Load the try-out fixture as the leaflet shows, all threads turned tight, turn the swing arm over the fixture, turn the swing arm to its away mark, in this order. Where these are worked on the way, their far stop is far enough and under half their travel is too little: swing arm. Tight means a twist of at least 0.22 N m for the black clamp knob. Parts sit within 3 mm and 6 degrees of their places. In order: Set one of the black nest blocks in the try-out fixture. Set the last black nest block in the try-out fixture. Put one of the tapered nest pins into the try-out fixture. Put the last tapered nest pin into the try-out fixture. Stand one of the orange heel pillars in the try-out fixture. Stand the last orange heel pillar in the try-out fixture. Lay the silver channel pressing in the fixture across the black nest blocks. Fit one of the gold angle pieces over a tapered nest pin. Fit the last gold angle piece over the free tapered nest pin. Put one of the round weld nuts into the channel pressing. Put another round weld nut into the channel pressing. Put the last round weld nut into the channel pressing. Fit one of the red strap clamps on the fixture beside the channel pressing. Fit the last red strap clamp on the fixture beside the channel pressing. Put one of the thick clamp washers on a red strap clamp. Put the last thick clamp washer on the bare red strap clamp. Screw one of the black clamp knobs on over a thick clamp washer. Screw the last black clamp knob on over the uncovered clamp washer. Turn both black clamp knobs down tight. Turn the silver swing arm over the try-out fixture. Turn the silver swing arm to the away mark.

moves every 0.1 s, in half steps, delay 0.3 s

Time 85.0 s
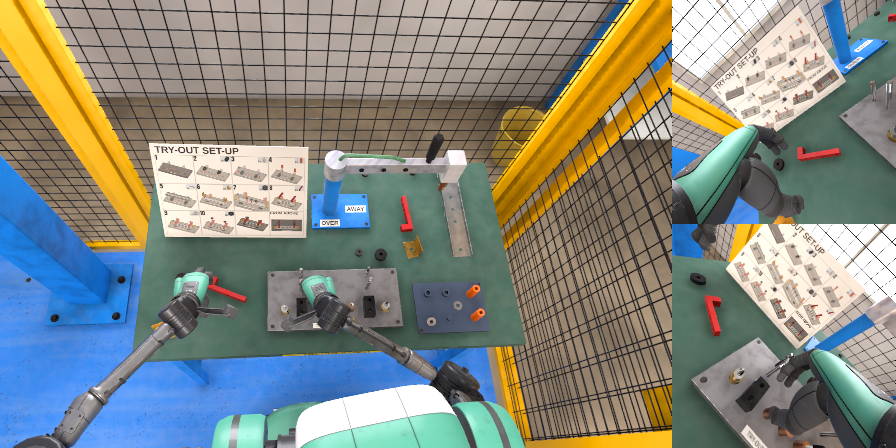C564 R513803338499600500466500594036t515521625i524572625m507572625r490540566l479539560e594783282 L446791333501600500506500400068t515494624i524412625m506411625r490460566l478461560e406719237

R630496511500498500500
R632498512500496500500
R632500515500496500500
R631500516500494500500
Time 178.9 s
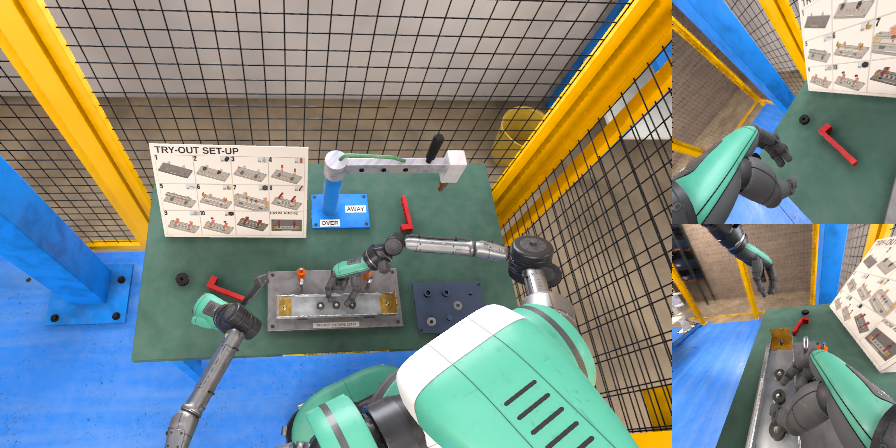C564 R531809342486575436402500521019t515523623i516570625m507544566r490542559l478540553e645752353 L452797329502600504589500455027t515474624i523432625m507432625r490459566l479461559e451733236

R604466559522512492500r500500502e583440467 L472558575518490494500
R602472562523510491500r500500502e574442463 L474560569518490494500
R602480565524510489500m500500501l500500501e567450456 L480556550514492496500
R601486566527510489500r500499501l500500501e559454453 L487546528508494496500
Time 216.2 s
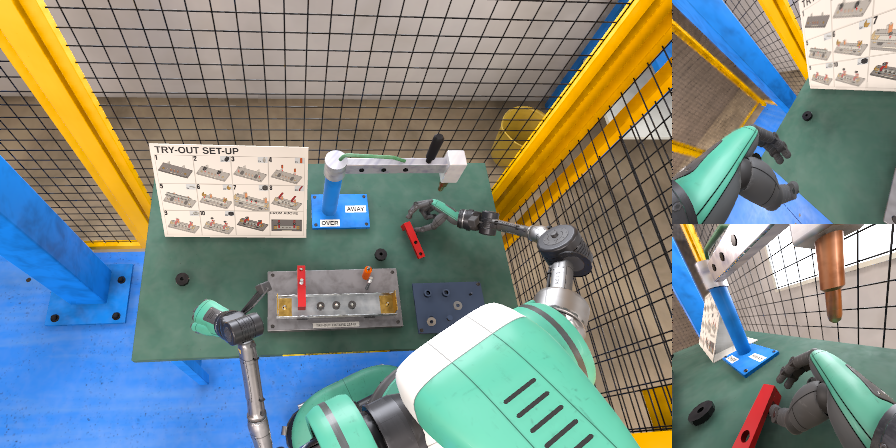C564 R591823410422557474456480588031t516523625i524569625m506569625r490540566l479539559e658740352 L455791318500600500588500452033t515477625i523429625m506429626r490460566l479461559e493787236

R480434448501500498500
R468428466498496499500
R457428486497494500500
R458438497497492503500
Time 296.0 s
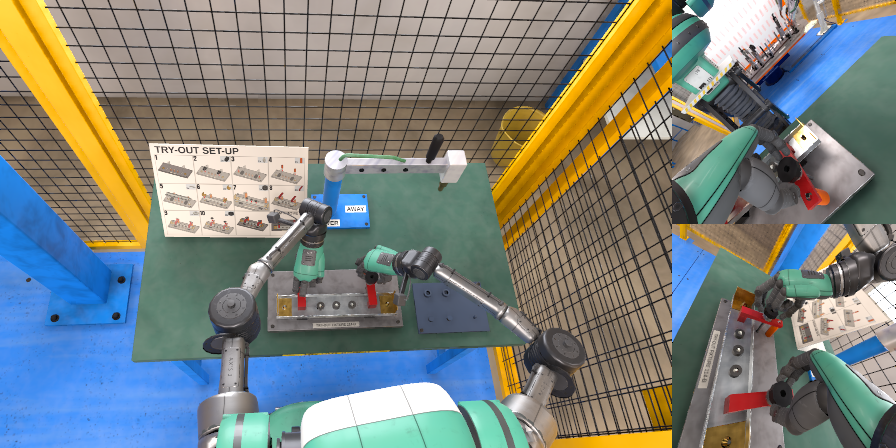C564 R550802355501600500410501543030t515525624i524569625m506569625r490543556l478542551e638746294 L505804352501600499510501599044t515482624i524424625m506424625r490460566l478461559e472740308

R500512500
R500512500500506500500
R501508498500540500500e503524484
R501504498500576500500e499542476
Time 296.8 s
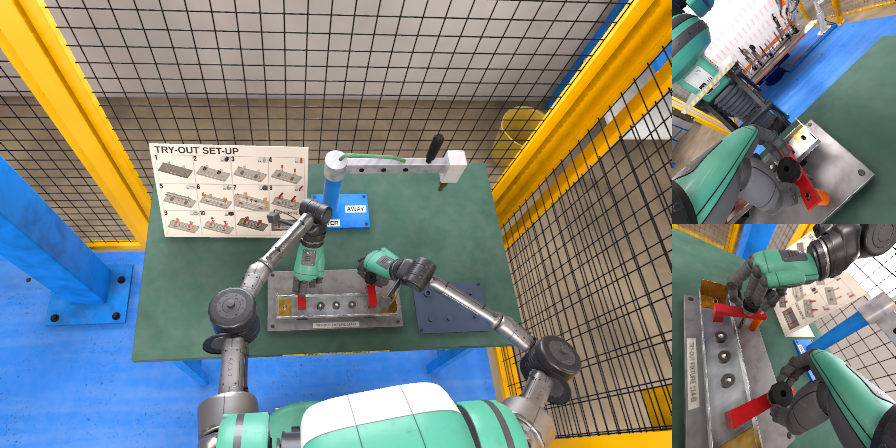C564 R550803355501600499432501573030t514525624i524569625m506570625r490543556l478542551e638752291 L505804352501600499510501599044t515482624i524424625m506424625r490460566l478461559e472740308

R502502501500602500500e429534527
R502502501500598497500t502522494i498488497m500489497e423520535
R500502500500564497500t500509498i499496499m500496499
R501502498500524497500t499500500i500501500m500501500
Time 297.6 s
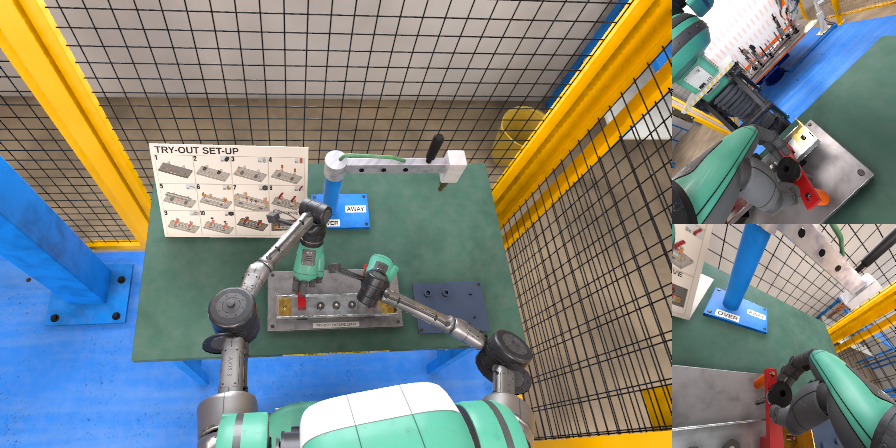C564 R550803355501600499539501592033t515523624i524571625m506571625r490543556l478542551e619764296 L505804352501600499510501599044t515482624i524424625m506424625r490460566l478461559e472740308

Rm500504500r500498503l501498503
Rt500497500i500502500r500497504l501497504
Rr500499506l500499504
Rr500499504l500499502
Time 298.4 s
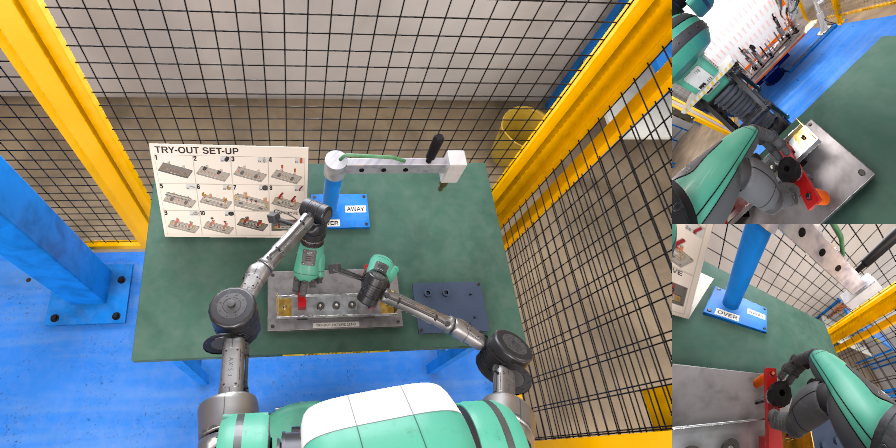C564 R550803355501600499539501592043t515518624i524576625m506576625r490540563l478539557e618764296 L505804352501600499510501599044t515482624i524424625m506424625r490460566l478461559e472740308

R500502500500496500500r500500502 L500502500500496500500
R500500500502470501500l501500501 L500502500500460500500e477498497
R501500498502440501500 L498504499500416500500
R501500498502426501500 L498504499500394500500
R501500498502422501500 L498504499500388497500e401520466
R501502498500422500500 L496502499500388497500
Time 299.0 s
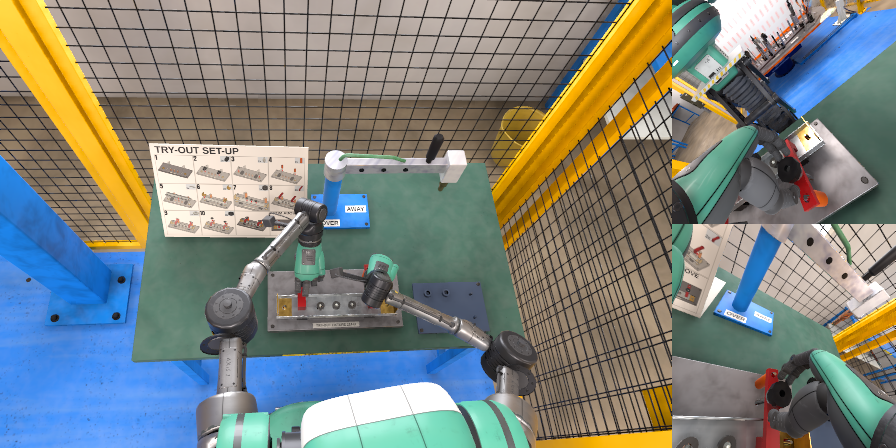C564 R550803355501600499524500597043t515518624i524576625m506576625r490540566l479539559e621763296 L505804352500600499489501599044t515482624i524424625m506424625r490460566l478461559e470740308

R501502498499422502500e546460488 L496500499501388498500
R500502500499422502500 L498500499501388498500
R503502500500424503500 L498500499500390497500
R503502500500426503500 L498502499500394497500e423490440
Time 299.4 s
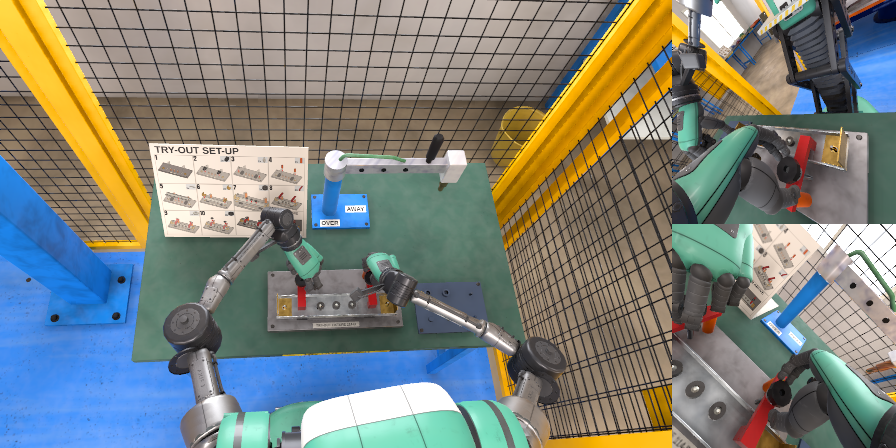C564 R550803355501600499460501592043t515518624i524576625m506576625r490540566l479539559e635755291 L505804352499600499414500551044t515482624i524424625m506424625r490460566l478461559e445745297

R502502501499430502500 L500502497501400498500
R502502501499434502500 L501502496501406498500
R502502501499438502500 L503502497501412498500e468498463
R500500503499440502500 L503502497501414498500
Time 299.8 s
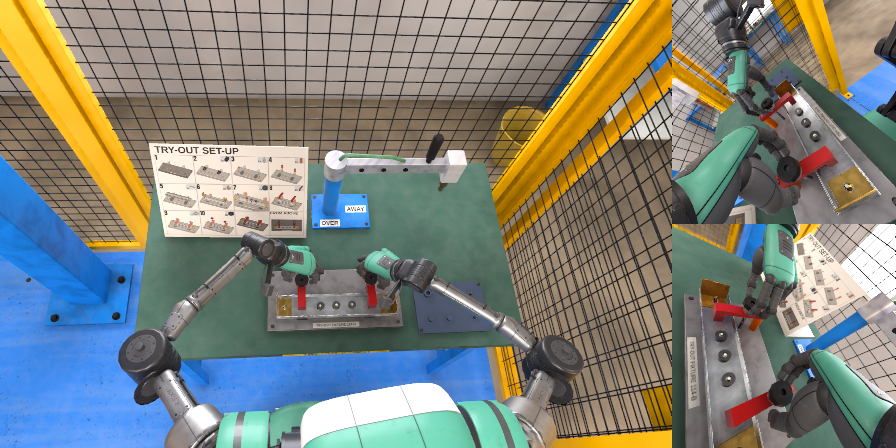C564 R551803355501600500418501557043t515518624i524576625m506576625r490540566l479539559e638749292 L504804352499600498403499474044t515482624i524424625m506424625r490460566l478461559e429744285

R500502500499440502500 L503502500503414500500
R500502500500438500500 L503502500503414500500
R500502503500434500500 L503500500503406500500
R500502503500428500500 L503500500502396501500
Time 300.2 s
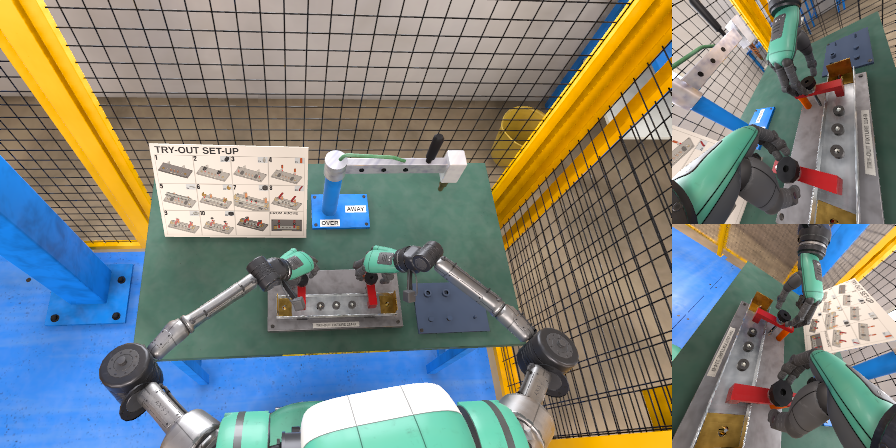C564 R551803355500600499402501519043t515518624i524576625m506576625r490540566l479539559e636749295 L504804352500600498433499425044t515482624i524424625m506424625r490460566l478461559e425744280

R499502502500424500500 L502502501502392501500e558540537
R500502503500424500500 L502500501502390501500
R500502503500424500500 L502502501500388503500
R500502500500422500500 L503502500499388502500e599534547
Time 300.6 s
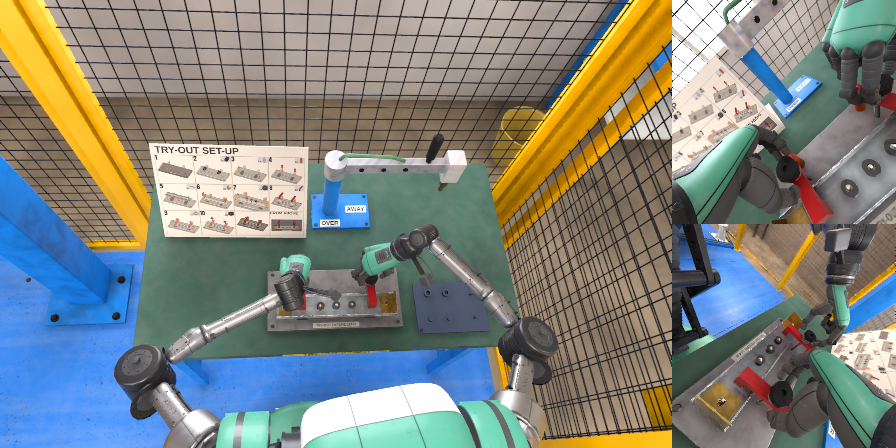C564 R551803355500600500405500468043t515518624i524576625m506576625r490540566l479539559e627750301 L505804352501600499500499400044t515482624i524424625m506424625r490460566l478461559e430751281

R500502500500428497500t500505500i500495500m500495500 L503502500499398502500t500495500i500504500m500505500
R500502500500442497500 L504502498499416502500e565476550
R500502500501450498500t500505500i500495500m500495500 L504504498497428503500i500504500m500505500e541420567
R500504500501460498500t500504500i500495500m500495500 L500500500497442503500t500496500i500499500m500500499e529412560
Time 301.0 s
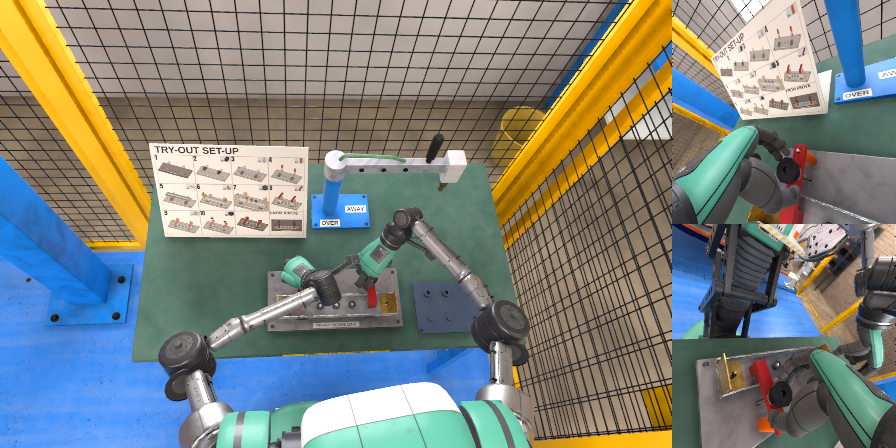C564 R551802356499600500438499421043t515518624i524575625m506576625r490540566l479539559e612748309 L505804352502600500574498433043t515482624i524424625m506424625r490460566l478461559e447760290

R500502500501480498500t500504500i500499500m501500500 L498498499499470502500i500499500m500500499e513446531
Rt501509498i499496499m500496498r500500499 Lt500496500
R502502501501504498500t501521494i498490497m500491496r500500497l500500498 L500500500500502500500t500495499i499504500m500504500r500500499e498482506
R500504500498520499500t503528490i498485496m499486495 L500502500500520500500t501483495i499510498m500510498r500500497l501500498e485470506
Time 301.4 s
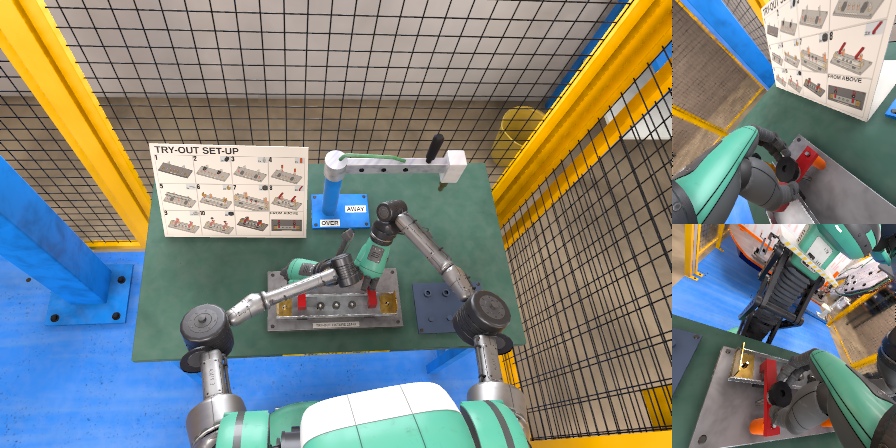C564 R551802356500600500468500405033t515523625i524570626m506570626r490540566l479539559e601745313 L505804352501600500597499475035t515477624i524427625m506426625r490460566l478461559e457749301

R501504498500560500500t503527491r500500497l501500497e559508484 L500500500500558500500t502472490i498516496m500515495
R501502498501594498500t503527491i498485496m500485495r500500497 L498502499500590500500t503471489i499515496m500515495r500500497l501499497
R503502497500610500500l501501498 L500502497500604500500t503470489i499515496m499516495r500500497
R503504497502614501500t503524493i498486497m500487496r500500497l500500498 L498500499500608500500r500500497l500500498
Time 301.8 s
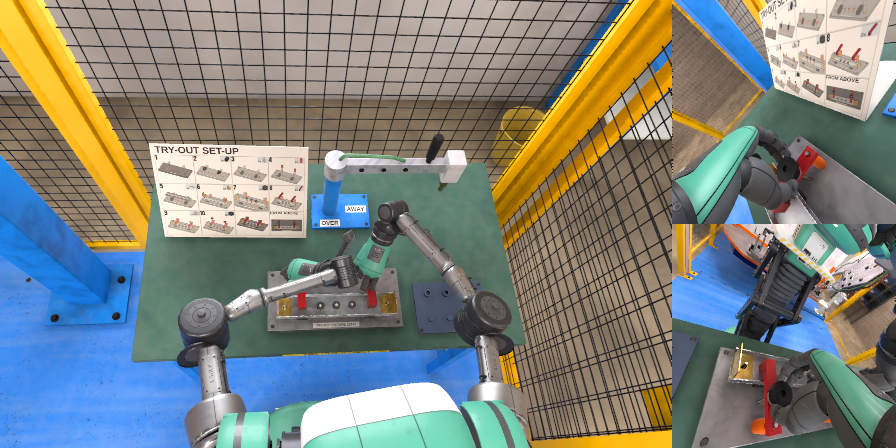C564 R551803356500600500457500410030t515525624i524569625m506570625r490540563l479539557e602745313 L505804352501600500593499464031t516474624i523429625m506428625r490460564l479461558e456744303

R503504500502616501500t503522493i498488497l500500498e602506438 L498500499500610500500t502471490r500500497l500500498
R503504500502612501500t504520494i498489497m500489496r500500497l500500498 L500502500500608500500t501473491i498513497m500514495r500500497l500500498
R504504498502604501500t503518495i498490497m500490497l500501498 L500502500500600500500t501476492i498512497m501512496l500499498
R504504498502596501500t503517496i498490498r499501498l500501498 L500502500500592497500t500478493i498511498m501511496r500499497l500499498e453470462
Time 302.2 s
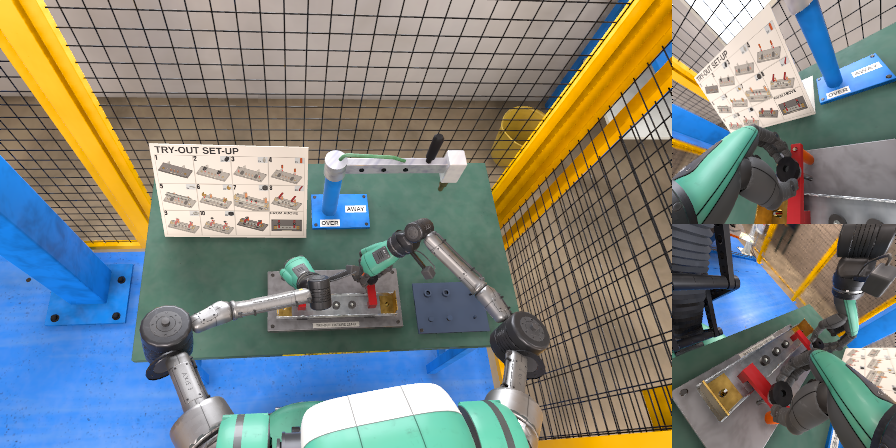C564 R551803355501600500402501480030t514525624i524569625m506570625r491540560l479540554e628750300 L505804351500600499531499405029t516474624i524430625m505429625r490460561l479460555e436736294

R504504498502588501500t502516496i498490498e531502471 L500502500500584497500t500480494i498510498l500499498
R503504497502582501500t502517496l500501499 L500502500501578498500t500481494m500511497
R501504498500580500500r500501499l500501499 L500502500500576500500i499509498m500510497r499499499l500499499
R503504500500574500500 L499502502498570499500t500482495
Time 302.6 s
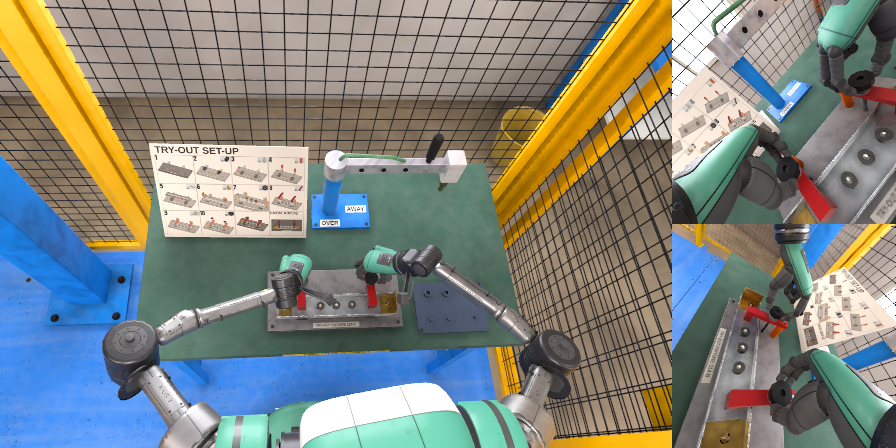C564 R551803355501600499414501550030t515525624i524570625m506570625r490541557l479541552e638749292 L505804351500600499463499407030t516474624i524430625m506429625r490459557l478459552e426730286

R503504500501570498500 L500502503500566497500t500480494i499510498m500511496r499499499
R501504498501568498500t501516496r500502499 L500502503501562498500
R501504498501570498500 L500502503500566500500
R501504498500578497500 L500502503499576502500
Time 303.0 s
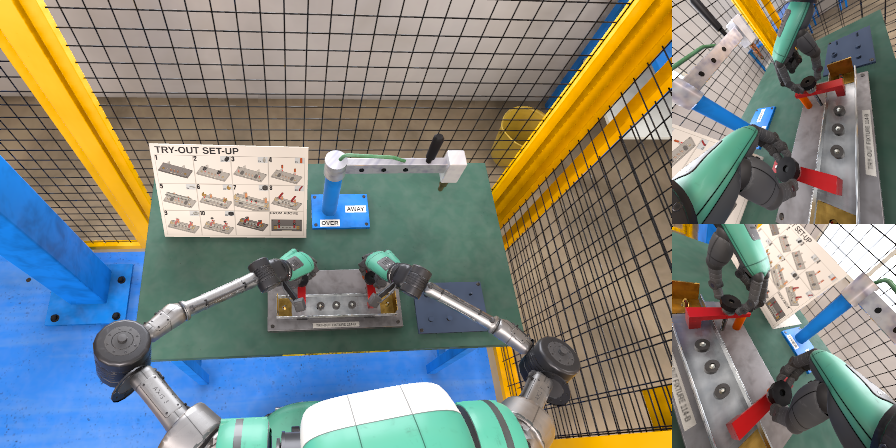C564 R550803355500600499454500589030t516525624i524570626m506570625r490541557l478542551e637754291 L505804351500600499420499440030t516474624i524430625m506429625r490458556l478458551e426726286

R503504500498586499500t501514496m500491497e436530525 L500502503500584500500
R503504500498598499500 L502502501498594499500
R501504498500606497500i499490498m500492498 L502502501500602500500
R501504498500592497500t500517496m499492498e410524525 L503502503500590500500
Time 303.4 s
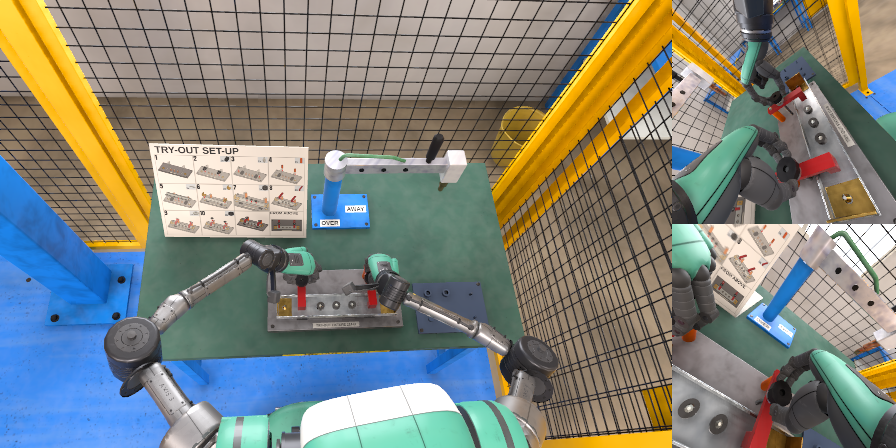C564 R550803355500600500502500600030t516525624i524570626m506570625r490543556l478542551e630759292 L504804352500600499402500483030t516474624i524430625m506429625r490458556l478458551e429730289

R501504498500572497500t500519495m499491498e436502525 L504502501499570502500
R497502497498560499500i498490497m500491497e464450551 L503500500499560502500
R497504497500558500500e478404572 L503502500499558502500
R500504500500574500500t500516496e462384575 L503502500499574502500
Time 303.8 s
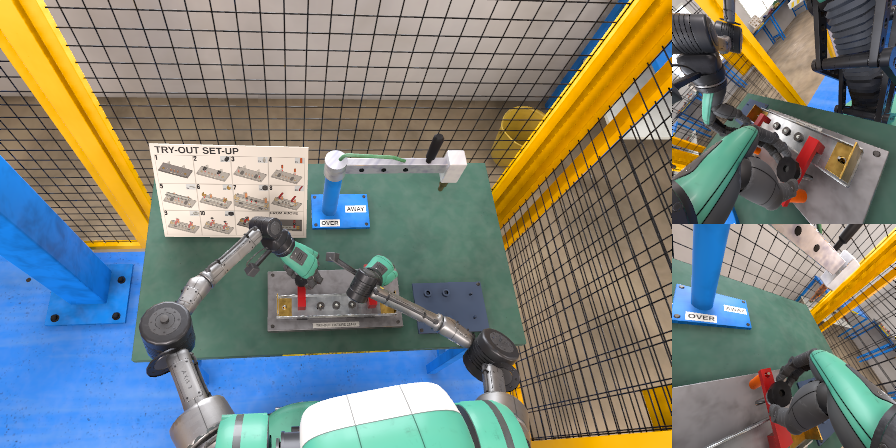C564 R550803356500600500566500575030t516524624i525569625m506569625r490543556l478542551e612766297 L504804352501600500412501548030t516474624i524430625m506429625r490458556l478458551e441735298

R500502500499596502500t501514497i498492498m500492498e442396559 L503502500500592503500t499482495i499509498m500509497r500499500
R502500501499574502500t500506499i499497500m500497500e452436533 L503500500500572503500t500492498i500504499m500504499
R503502500497534500500t501500500i500501500m500501500 L503500500499532502500t500501500i500499500m500499500r500501500
R501502498t501500500i500502500m500501500 L503502500499508502500i500499500m500499500r500501500
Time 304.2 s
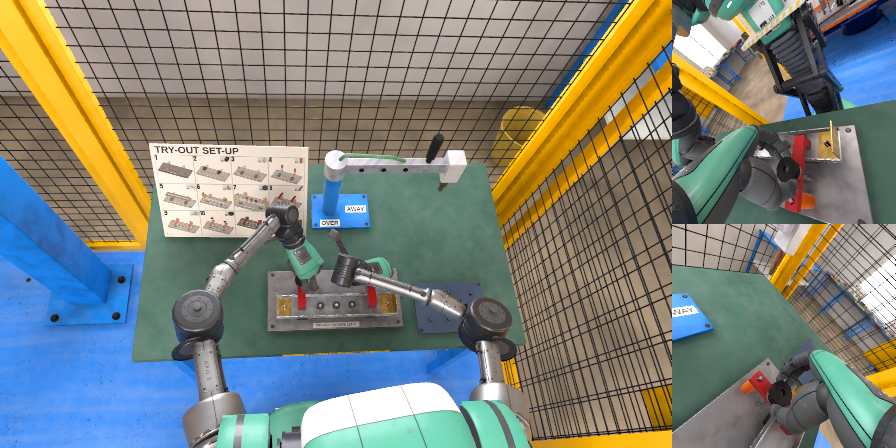C564 R551803356501600501595499531030t515525624i525569625m506570625r490543556l478542551e604750310 L505804352502600499448502585030t516474624i524430625m506429625r490458556l478458551e455736305

Rt501500500i500503500m500502500 L501502498t499502500i500498500m500498500
Rt500499500i500503500m500503500 Lt499502500i500498500m500498500
Rt500496500i500504500m500505500 Lt499504500i500496500m500496500
Rt500495500r500499502l500500503 Lt499506500m500498500r500502503l500500503
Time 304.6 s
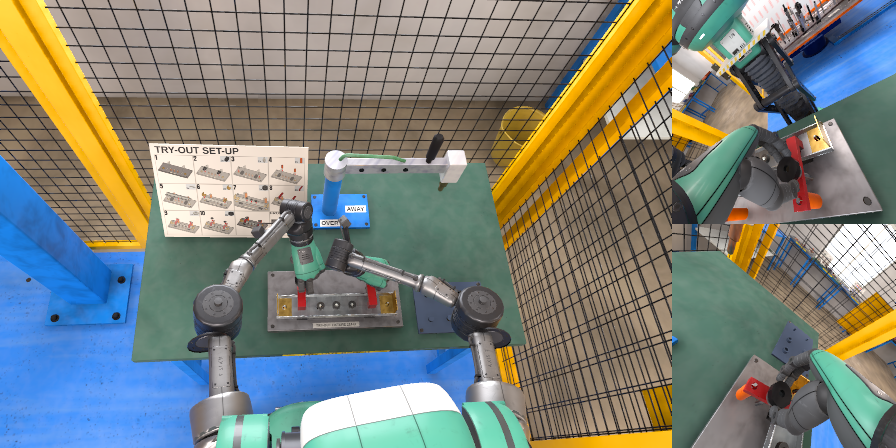C564 R551803356501600500600499506034t515522625i525571625m506571625r490543556l478542551e598742314 L505804352502600499469502595034t517476624i524428625m506427625r490458556l478458551e464735308

Rr500498506l500499503 Lt499504500r500501506l501502505
R500502500500496500500t500498500i499501500r500498504l501498506 L500502500500498500500l501503504
R497500500502460501500r500499506l500499503e525464507 L500502500500462500500r500500503l501502504
R497498500502412501500r500499505l500500503 L498502499500416500500r500500502l500500502e420498478
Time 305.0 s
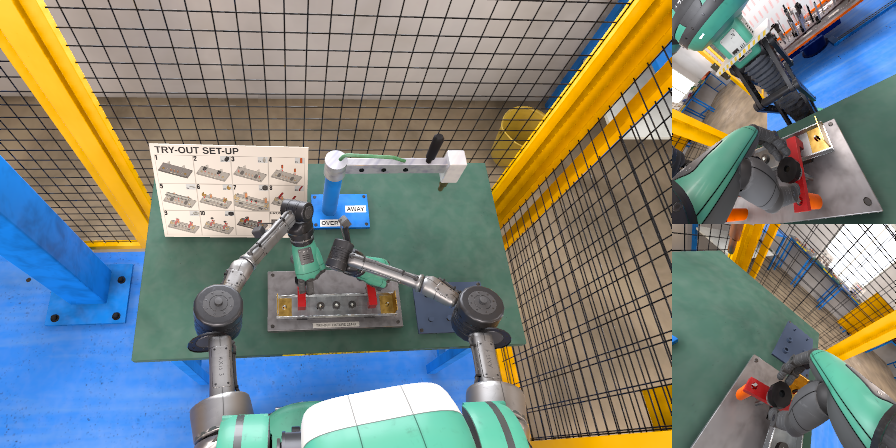C564 R551803356501600500600499506042t515518625i525575625m507576626r490542557l478542552e598742314 L505804352501600499469502595042t516481624i524424625m506424625r490460558l478458553e464735308

R498498499500390500500l500500502 L497502497500394500500r500500502l500500503
R500500497500386500500e584458486 L497500497500390500500r500500502
R501502496500386500500r500500501 L498500499501388498500r500500502
R503502497500388500500l500500501 L500500500501388498500r500500502e407482440
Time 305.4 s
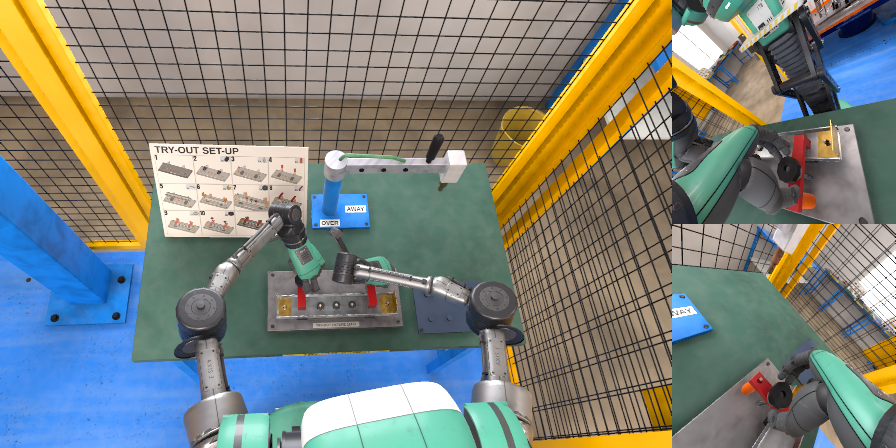C564 R551803356501600500588499548044t515517625i524576625m506576626r490540564l478540557e603737315 L505805352500600499434501575043t515482624i524424625m506424625r490460563l478460557e456735305

R501502498500396500500 L501500498501398496500
R503502500499406502500l500499501 L501500498503408497500e446460461
R503502500500414503500 L500500497501416498500
R502502501500426503500l501499501 L501500498501428498500
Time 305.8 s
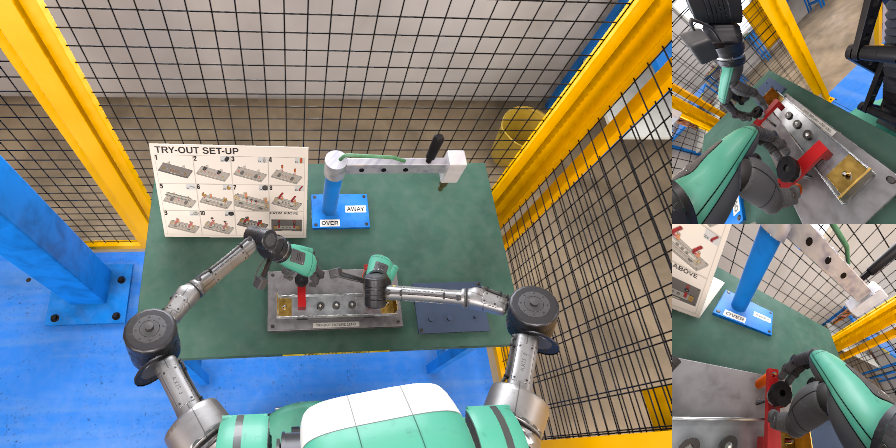C564 R551803355502600500523500597044t515517625i524576625m506576626r490540566l478540559e621729311 L504804352499600499400499503043t515482624i524424625m506424625r490460565l478461559e435734294

R503502503500438503500 L501500498501438498500e491458495
R503504503499442502500e519476487 L501502498500442497500
R500502503499442502500 L501502498498444499500
R499498504500444503500 L503500500500446500500
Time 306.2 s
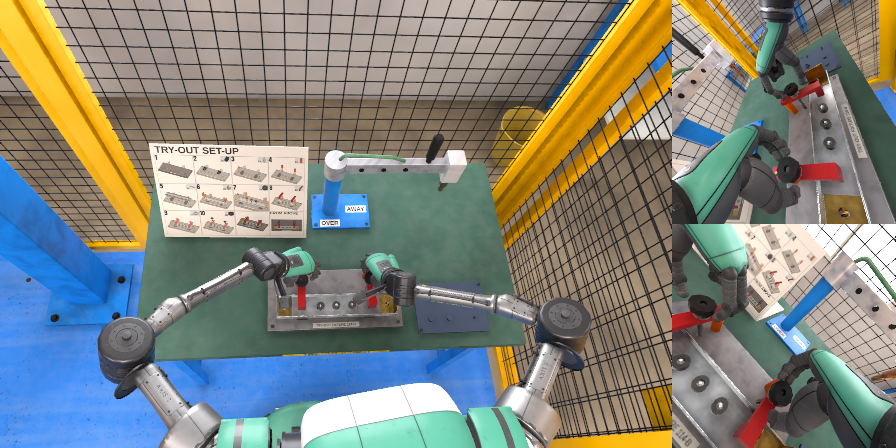C564 R551804355502600500462501593044t515517625i524576625m506576626r490540566l479539560e634725304 L505804352500600499415499447043t515482624i524424625m506424625r490460566l478461559e427726288

R502504501499448502500 L501504498500448500500
R502502501500448500500 L500502500500448500500
R502502504500448500500e500506500 L499502502502448501500
R502502504500446500500e508544494 L502502501502446501500
